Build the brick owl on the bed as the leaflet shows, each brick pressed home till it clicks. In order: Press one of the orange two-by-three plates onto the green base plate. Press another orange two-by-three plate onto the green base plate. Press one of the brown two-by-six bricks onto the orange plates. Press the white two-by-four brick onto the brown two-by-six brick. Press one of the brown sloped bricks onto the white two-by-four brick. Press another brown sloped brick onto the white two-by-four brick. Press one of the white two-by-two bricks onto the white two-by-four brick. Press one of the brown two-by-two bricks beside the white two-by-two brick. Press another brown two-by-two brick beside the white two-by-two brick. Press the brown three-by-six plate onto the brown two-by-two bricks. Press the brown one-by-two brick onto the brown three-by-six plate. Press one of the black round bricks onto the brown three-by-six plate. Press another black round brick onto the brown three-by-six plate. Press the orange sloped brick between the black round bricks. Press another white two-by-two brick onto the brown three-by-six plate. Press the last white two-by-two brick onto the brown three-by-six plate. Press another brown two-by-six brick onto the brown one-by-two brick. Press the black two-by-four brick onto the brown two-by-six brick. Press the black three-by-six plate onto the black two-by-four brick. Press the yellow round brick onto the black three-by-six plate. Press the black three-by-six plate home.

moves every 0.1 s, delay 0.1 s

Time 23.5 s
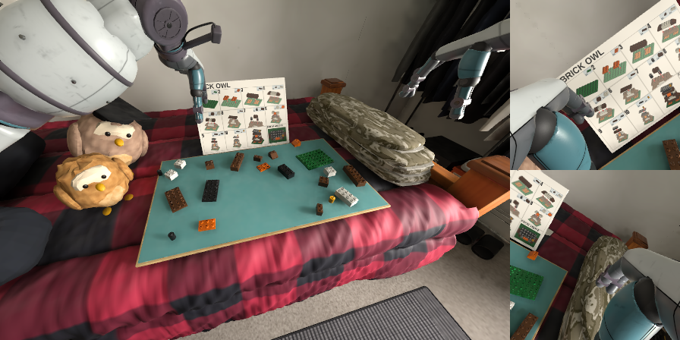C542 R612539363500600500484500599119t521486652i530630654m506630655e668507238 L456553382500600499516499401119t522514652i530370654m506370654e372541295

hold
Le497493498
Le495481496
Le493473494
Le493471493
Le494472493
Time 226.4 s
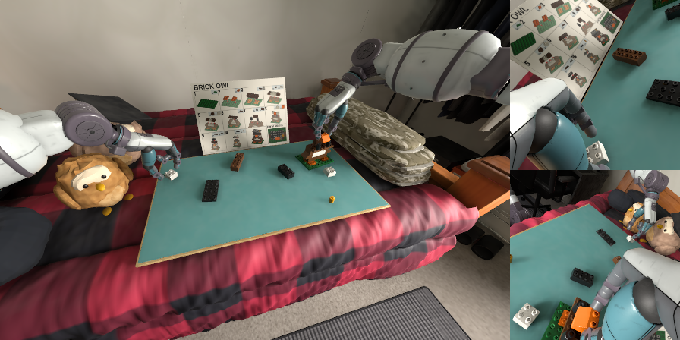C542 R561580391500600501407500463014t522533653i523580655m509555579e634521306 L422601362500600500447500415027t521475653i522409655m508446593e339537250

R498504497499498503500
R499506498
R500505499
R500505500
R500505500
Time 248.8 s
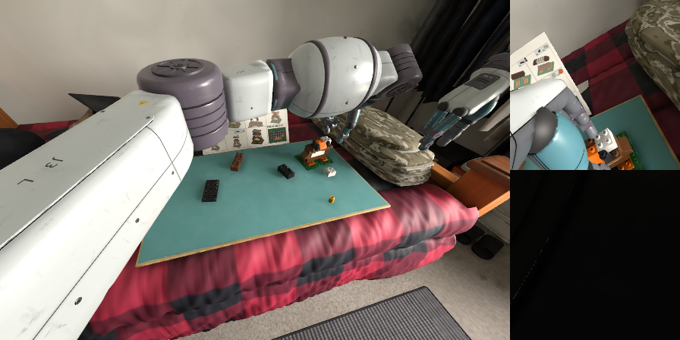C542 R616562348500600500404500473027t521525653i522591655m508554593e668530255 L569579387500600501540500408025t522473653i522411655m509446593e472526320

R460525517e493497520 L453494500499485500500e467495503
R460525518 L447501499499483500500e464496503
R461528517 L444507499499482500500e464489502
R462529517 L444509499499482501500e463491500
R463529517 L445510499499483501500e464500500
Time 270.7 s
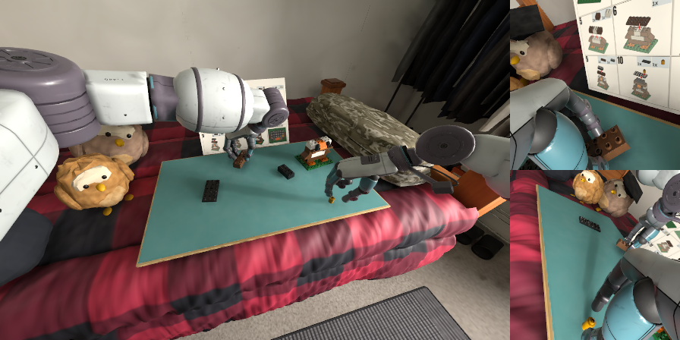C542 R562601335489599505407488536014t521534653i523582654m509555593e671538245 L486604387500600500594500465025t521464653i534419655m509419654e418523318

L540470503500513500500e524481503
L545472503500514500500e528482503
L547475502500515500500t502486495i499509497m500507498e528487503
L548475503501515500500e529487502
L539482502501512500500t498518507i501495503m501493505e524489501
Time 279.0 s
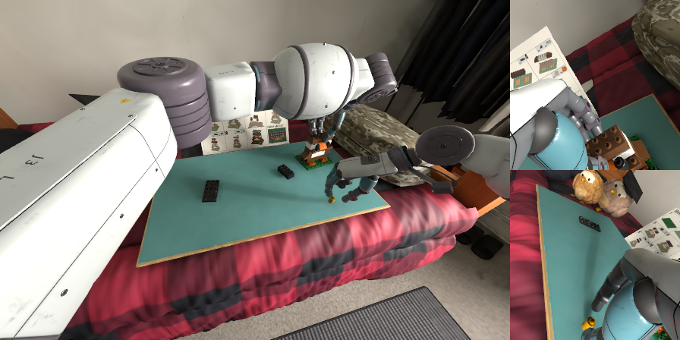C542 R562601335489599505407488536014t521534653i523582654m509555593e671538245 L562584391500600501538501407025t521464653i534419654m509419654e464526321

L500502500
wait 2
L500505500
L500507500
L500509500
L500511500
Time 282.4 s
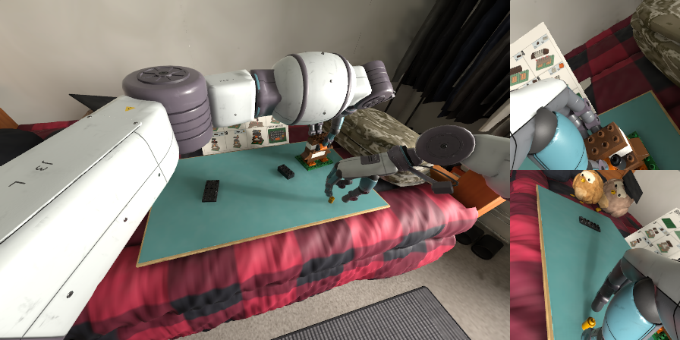C542 R562601335489599505407488536014t521534653i523582654m509555593e671539245 L562587391500600501538501407031t521468652i534417654m509417653e464529321

Lt501504501m500496501
L500500500i500500501m500499501
Lt500499500
L500499500i500501500
hold
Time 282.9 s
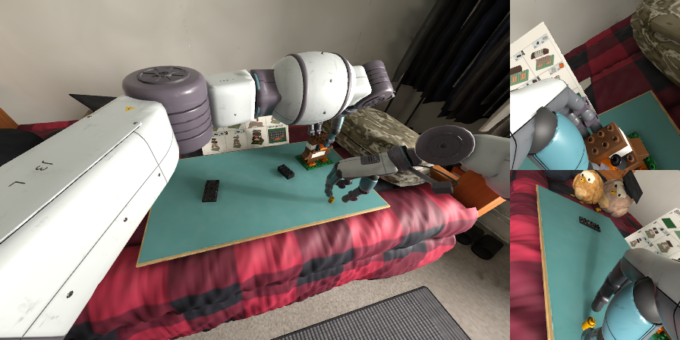C542 R562601335489599505407488536014t521534653i523582654m509555593e671539245 L562587391500600501538501407042t521474653i534411655m509411654e464529321

L500498500e501496500
L500494500e501494500
L500489500e498493499
L501482498e500490499
L502479495e501489499
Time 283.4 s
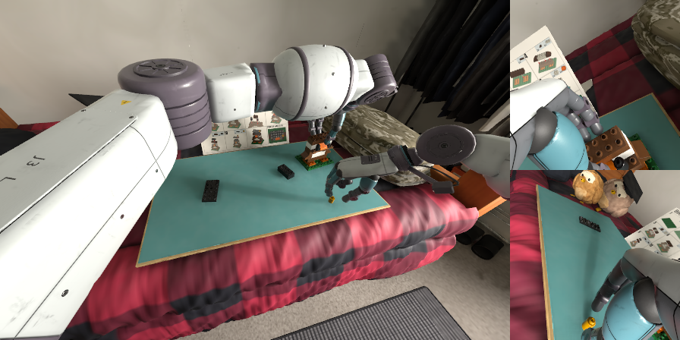C542 R562601335489599505407488536014t521534653i523582654m509555593e670539244 L562583391500600501538501407042t522473653i534412654m509411654e464527321

L505484489e502491499
L507490484499500500500e502493499
L507498485
L504504491
L502507496
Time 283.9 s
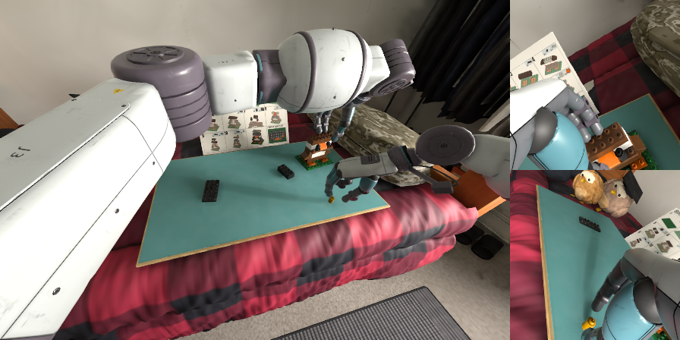C542 R562601335489599505407488536014t521534653i523582654m509555593e671539245 L564578385500600501538501407042t522473653i534412654m509411654e465523321

L500507499
L500507500
L500510500
L500512500i500499501
L500515500
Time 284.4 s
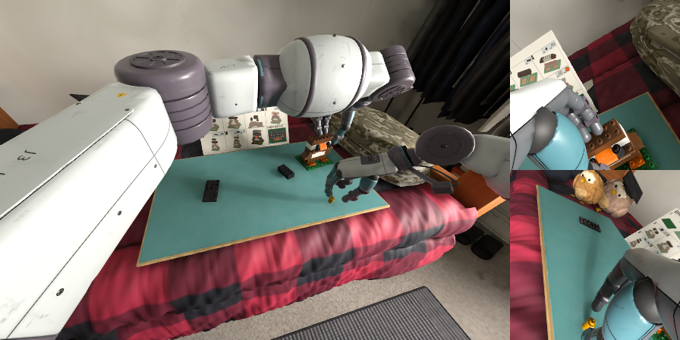C542 R562601336489599505407488536014t521534653i523582654m509555593e671539245 L565579385500600502538502407041t522473653i534412654m509411654e465524321

L500518500
L500521500
L500524500
L499527501
L499530501i500498502
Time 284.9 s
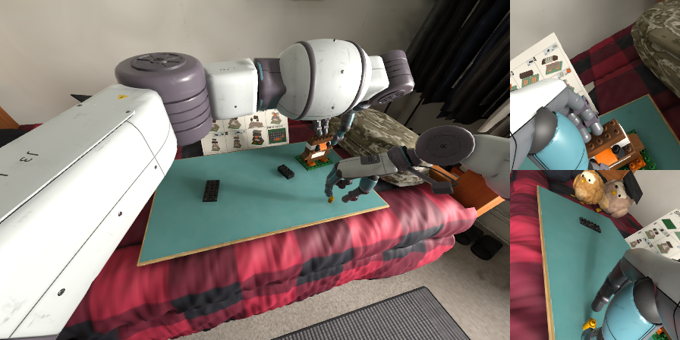C542 R562601336489599505407488536014t521534653i523582654m509555593e671539246 L565580385500600505538505408041t522473653i534412654m509411654e465525322

L500532501
hold
L501504504499500500500i500496503m501498501
hold
Lm500499500
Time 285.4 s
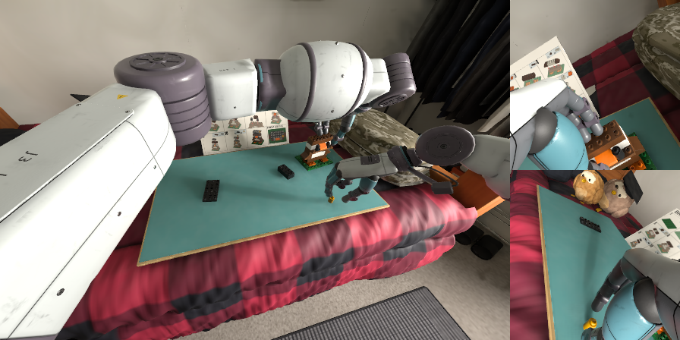C542 R562601335489599505407488536014t521534653i523582654m509555593e671538245 L565579385500600510537509408042t521473653i533410656m509411655e465525321

Li501499500
hold
L499504501496500500500i500501499
L498503501492500500500
L497503501490501500500i499502499
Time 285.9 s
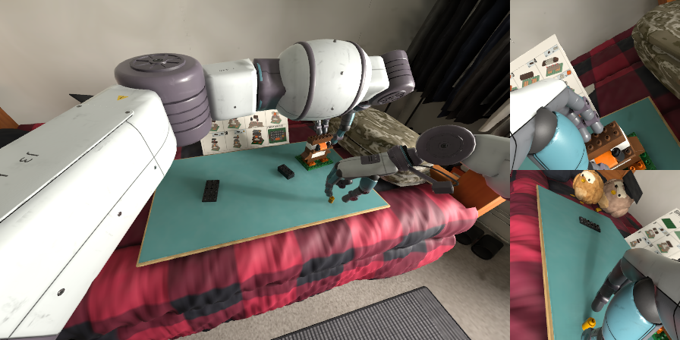C542 R562601335489599505407488536014t521534653i523582654m509555593e671539245 L565579386500600506538505407043t522473653i535408655m509411654e464525321

L497506500i499503499
L498510500497500500500i499503499
L499512499i499504499
L499514499i498504500e500503500
L499517499
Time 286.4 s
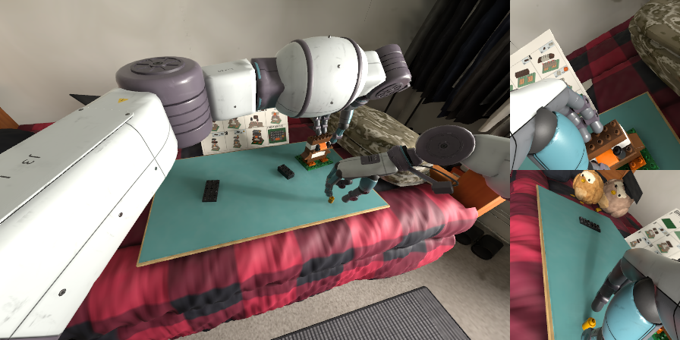C542 R562601336489599505407488536014t521534653i523582654m509555593e671539245 L564579386501600501537500407043t522473653i535408654m509411654e464526322

L499518499i498506500
L499520499i498506500m500499501
L499522499
L499525499i497507500m500498501
L499526499
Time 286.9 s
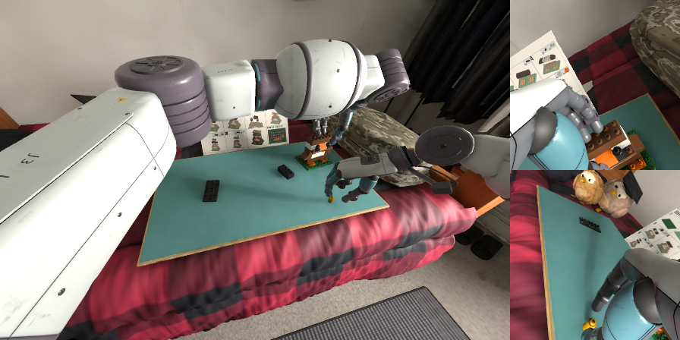C542 R562601336489599505407488536014t521534653i523582654m509555593e671539246 L564580386501600503537503407042t522473653i535408654m509412654e464526322

Li497508500
Lm501497502
Li497509501
Lm501496502
L499522499i497509500
L499517500i497510500m500495502
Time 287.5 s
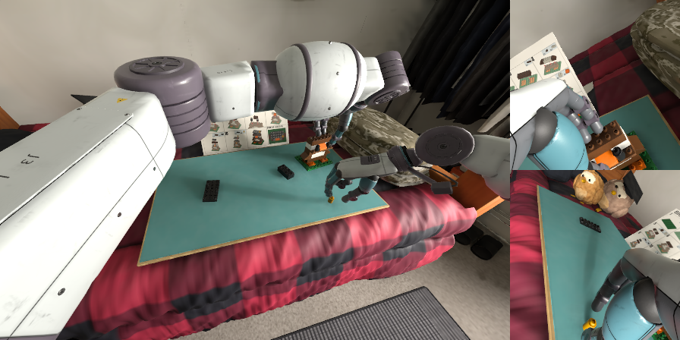C542 R562601336489599505407488536014t521534653i523582654m509555593e671539246 L564580387501600505537504407042t522473653i534409655m509412654e464526322

L499511500i497510499m500495501
L499505500i497511499
L499502499
L499501499
L498498500497500500500t500502500i502495500m500495501
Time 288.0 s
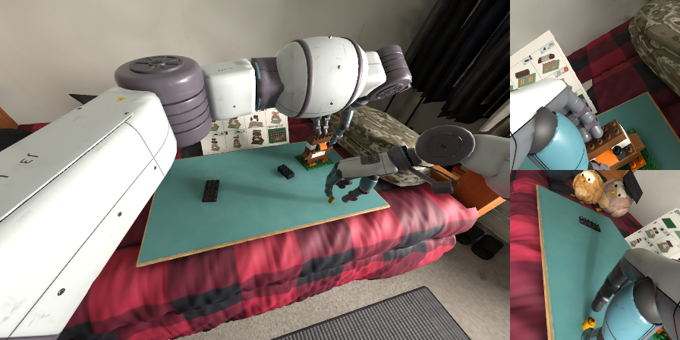C542 R562601335489599505407488536014t521534653i523582654m509555593e671539245 L564579385500600500537500407039t522473653i531418655m509410655e464526321

R500501500 L497494500498502500500i502491500
L495492499499505500500i502491500m500497500e489491500
L491491496500509500500i501495500m500502499e479492501
L487492494500513500500m500504499e471497502
L485493494499516499500e467499502
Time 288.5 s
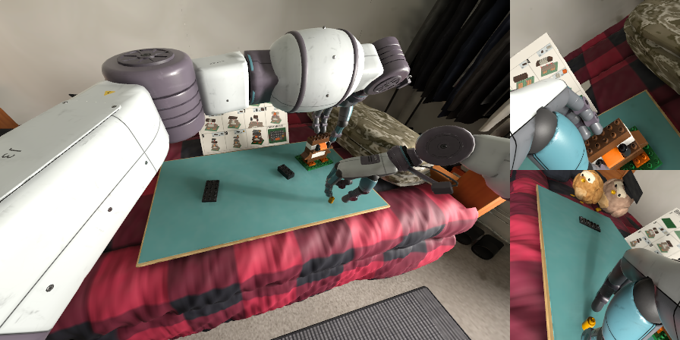C542 R562601335489599505407488536014t521534653i523582654m509555593e670539245 L562576384500600498530498405047t521475653i533410654m509406655e460523321

L484495494499518499500e464500501
L483497493500518499500e463501500
L483499492500518499500e463503499
L483499493499518499500e464506498
L483501493499518499500e466505497
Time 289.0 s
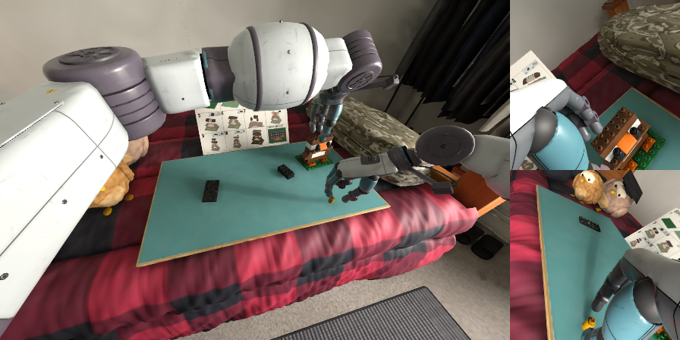C542 R562601335489599505407488536014t521534653i523582654m509555593e671539245 L553574380500600499498499400045t521475653i533409655m509409655e441523322

L483502493500518499500e466507496
L483503493500518499500e469510496
L483505493499518499500e469512495
L483506493499518500500e470511494
L483507493499517500500e473511494
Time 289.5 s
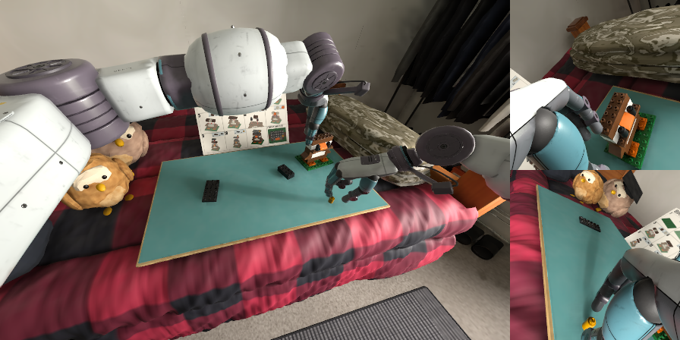C542 R562601335489599505407488536014t521534653i523582654m509555593e671539245 L544575377500600499465499407045t521475653i533409655m509409655e423527319

L484509493499517499500e473512493
L483511493499518499500e475513493
L483513493499518499500e475515492
L483517493499518499500e477517492
L484522493500518499500
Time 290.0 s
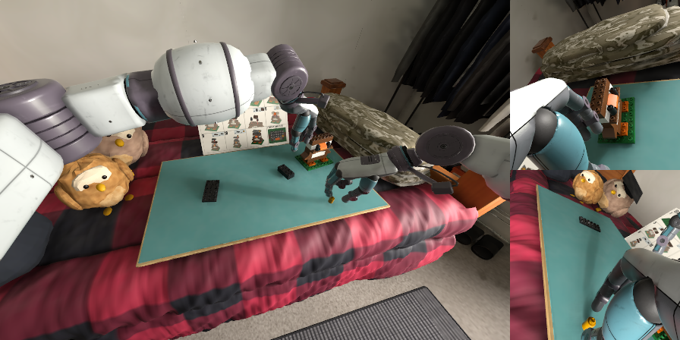C542 R562601335489599505407488536014t521534653i523582654m509555593e671539245 L535580373500600498436499423045t521475653i533409655m509409655e409534316

L484530492500517499500
L486535493499515500500
L489536496499511500500
L494531497499506500500e494517496
L498522498e497510498
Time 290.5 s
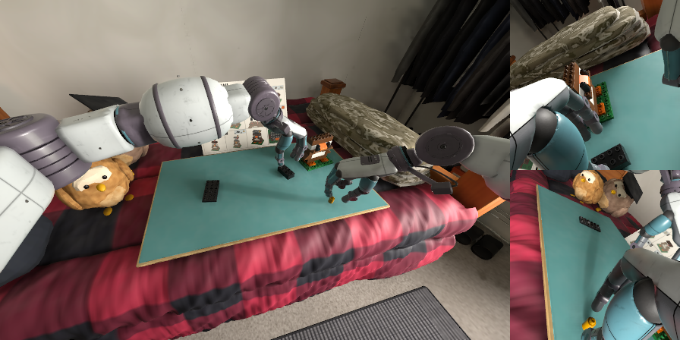C542 R562602335489599505407488536014t521534653i523582654m509555593e671539245 L528596369500600498416499445045t521475653i533409655m509409655e400546312

L500512499e499505499
L500506500500500500500
hold
hold
hold
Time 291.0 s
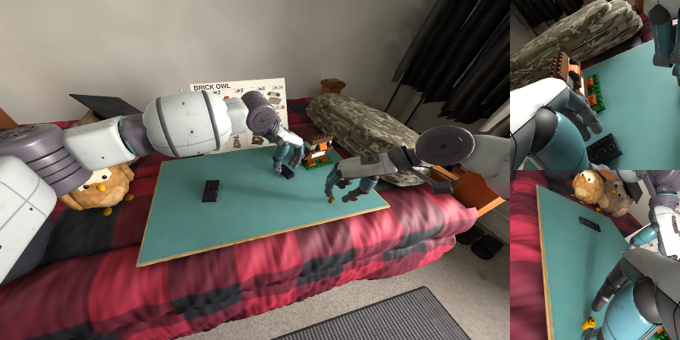C542 R562601335489599505407488536014t521534653i523582654m509555593e671539245 L527602369500600498415499447045t521475653i533409655m509409655e399549311

L502501502
L504503503501501500500
L505508504502501500500
L504513504
L502514502
L500511501
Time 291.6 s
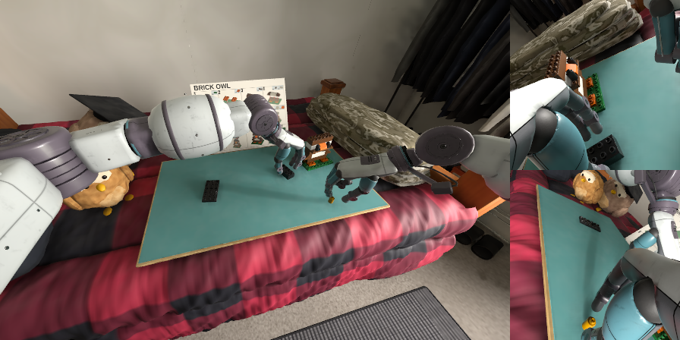C542 R562602335489599505407488536014t521534653i523582654m509555593e670539245 L529605370500600499415500447045t521475653i533409655m509409655e401551312

L499507500
L500505500
hold
hold
hold
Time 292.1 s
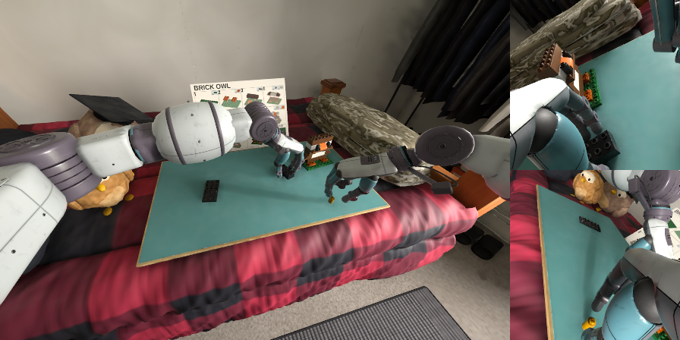C542 R562601335489599505407488536014t521534653i523582654m509555593e670539245 L529609370500600500415500447045t521475653i533409655m509409655e401553311

Lt500496500i500503500m500504500
Lt500495500i500505500m500505500
Lt500495500m500505500
Lt500495500i500505500m500505500
Lt500495500i500505500m500505500
Lt500495500i500505500m500505500
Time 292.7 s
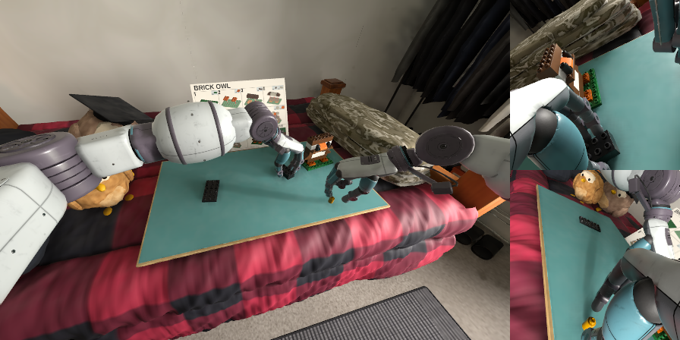C542 R562601335489599505407488536014t521534653i523582654m509555593e671539245 L529609370500600500415500447036t521471653i533415655m509415655e402553311

Lt500494500i500505500m500505500
Lt500499500i500505500m500506500
L500501500t500492498i500503499m500503498
Lt502478494i499508497m499509496
Lt503465488i498514495m499514493
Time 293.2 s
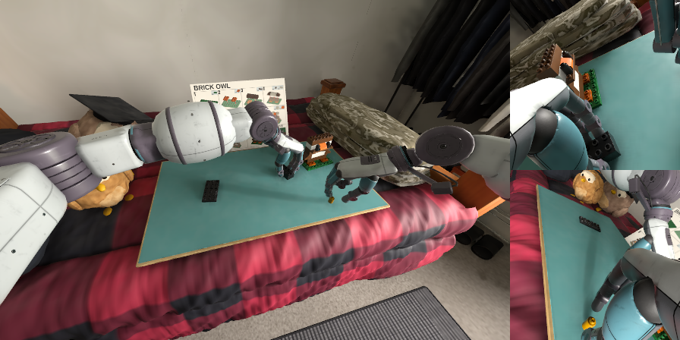C542 R562602335489599505407488536014t521534653i523582654m509555593e670539245 L529609370500600500415500447028t521469654i534420655m509420655e402553311

Lt504463487i498516495m499516493
Lt504464487i498517495m499517493
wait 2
Li497517494
hold
L500497500
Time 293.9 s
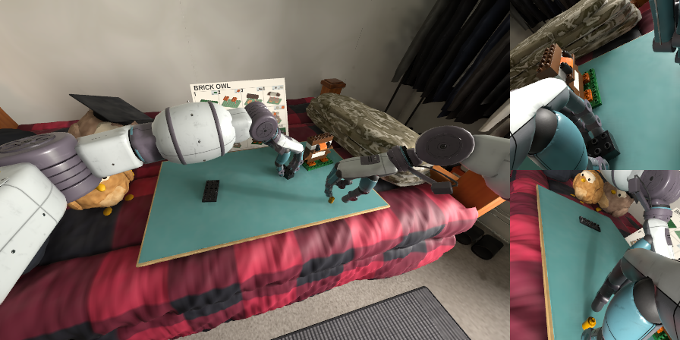C542 R562601335489599505407488536014t521534653i523582654m509555593e671539245 L529609370500600500415500447025t521466653i534420654m510420654e401553311

L500491500
L501481501500499500500e500486502
L503470502500497500500
L506461504500493500500
L510457506500488500500
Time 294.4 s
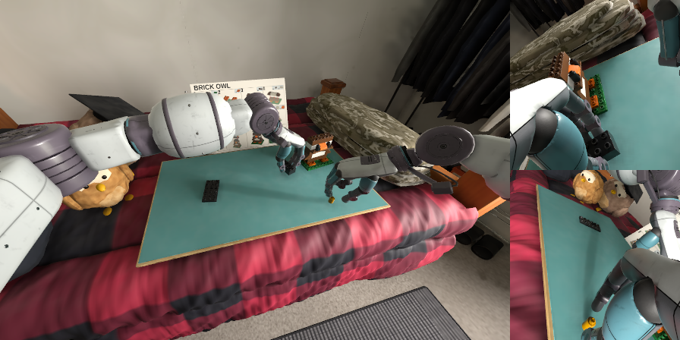C542 R562601335489599505407488536014t521534653i523582654m509555593e671539245 L529601371500600500416500446025t521466653i533420654m510420654e402549312

L513458508500484500500e515470508
L515464509500482500500
L515472510500481501500
L515477510501481500500
L516481510501482500500
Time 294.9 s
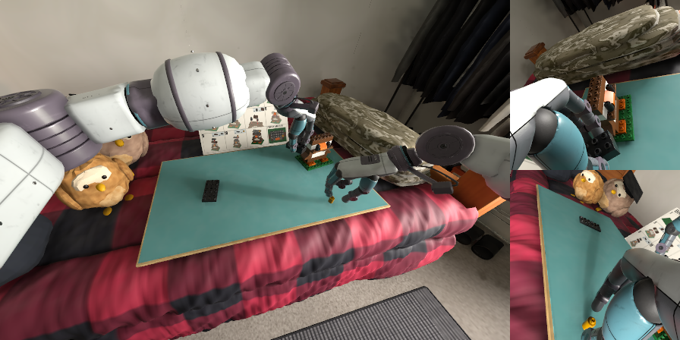C542 R562601335489599505407488536014t521534653i523582654m509555593e671539245 L536581375500600499435500424025t521466653i533420654m510420654e410535316

L515485509500482500500
L515488509500481500500e526485506
L516490509501481500500e529485506
L516490510501482501500e530485505
L515493509501482501500e532489505
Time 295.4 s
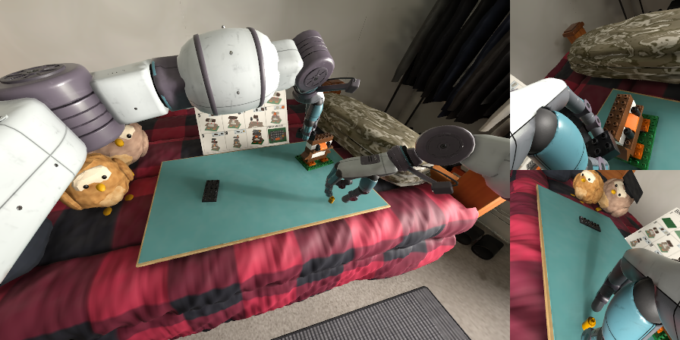C542 R562601335489599505407488536014t521534653i523582654m509555593e671538245 L544573380502600500466500406025t521466653i533420654m510420654e424527320

L515494510501481500500e532490504
L515497510501481500500e532493503
L516497510501482501500e534494502
L516499509500482501500e535495501
L516502509500481500500e536494500
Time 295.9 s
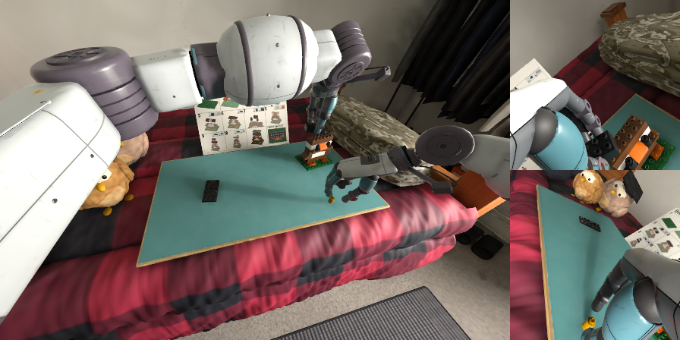C542 R562601335489599505407488536014t521534653i523582654m509555593e671538245 L552570386501600500500500400025t521466653i533420654m510420654e441523322

L515504509501481500500e538497500
L514506508501483501500
L512510507500486501500
L509512506500490501500
L505513503501493500500
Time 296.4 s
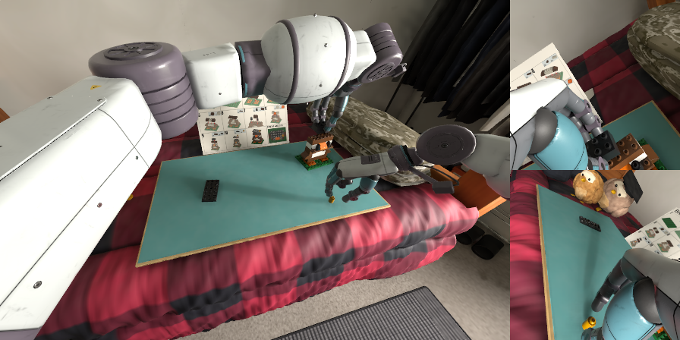C542 R562601335489599505407488536014t521534653i523582654m509555593e670539244 L560572390501600500532500405025t521466653i533420654m510420654e460522321

L502509501
L500504501
hold
hold
L501502500500500501500
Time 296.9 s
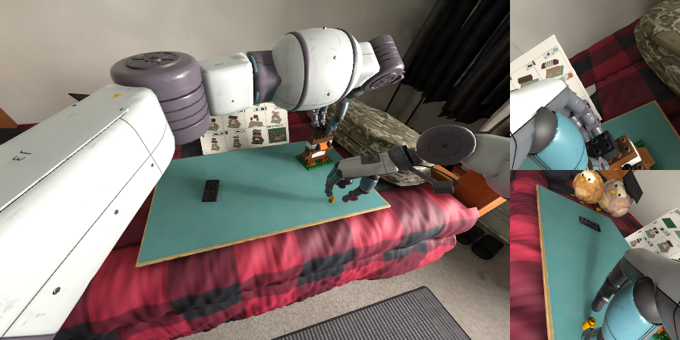C542 R562601335489599505407488536014t521534653i523582654m509555593e671539244 L561576391501600501538501407025t521466653i533420654m510420654e464524321

L501504501
L501505500
L500506500
L500506500
L500505500
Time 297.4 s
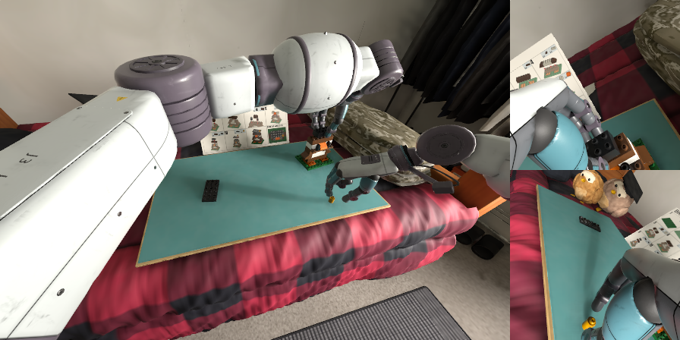C542 R562601335489599505407488536014t521534653i523582654m509555593e671539244 L562578391500600501538501407025t521466653i533420654m510420654e464525321

L500503500
hold
hold
L501504500
L501506500
L500508500
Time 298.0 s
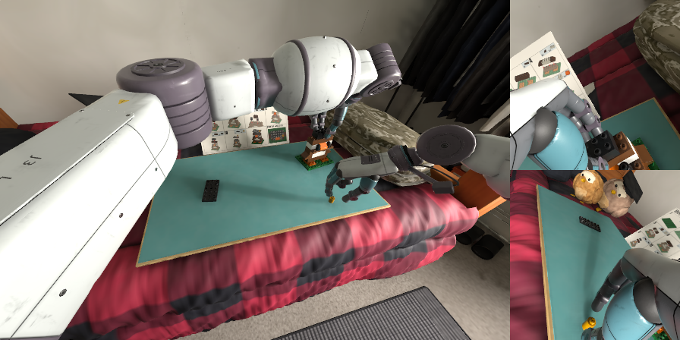C542 R562601335489599505407488536014t521534653i523582654m509555593e671539245 L562579391500600501538501407025t521466653i533420654m510420654e464526321

L500510500e500501500
L501512500
L501514500
L500516500
L500516500
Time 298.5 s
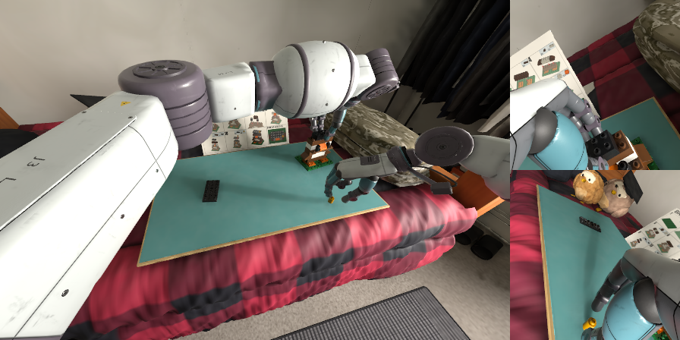C542 R562602336489599505407488536014t521534653i523582654m509555593e671539245 L562581392500600502538502407025t521465653i533420654m510420654e465527322

hold
hold
L501512501
L501508501
L500504500
L500501500t503473491i499513496m499513495
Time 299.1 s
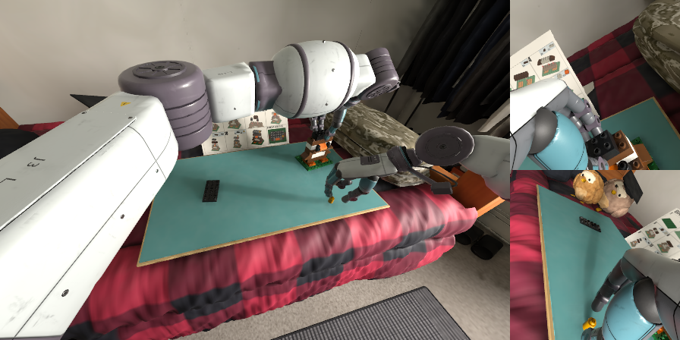C542 R562602336489599505407488536014t521534653i523582654m509555593e671539245 L562581392500600502538501407025t521465653i533420654m510420654e464527322

L500500500t501491498i500505499m500505499
Lt500501500i500499500m500500499
Lm500499500
Li499499500
Lt500500499m500499500
Lt500502500i500497500m500498500
Lt500506500i500493500m500493500
